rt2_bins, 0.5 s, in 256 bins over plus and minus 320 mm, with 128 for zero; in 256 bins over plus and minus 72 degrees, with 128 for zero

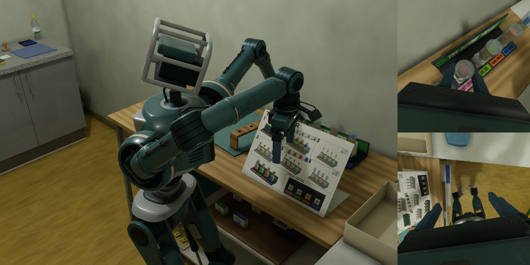R 413 -50 446, 0 0 -100, 0 -100 0, 110. L 257 750 132, 60 26 -76, 39 -92 -1, 37. Base. Camera 691 -1011 1073, -43 75 -50, 88 48 -4

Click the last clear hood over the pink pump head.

0 128 128 128 128 128 128 0 128 128 127 128 128 128 143 128 128 128
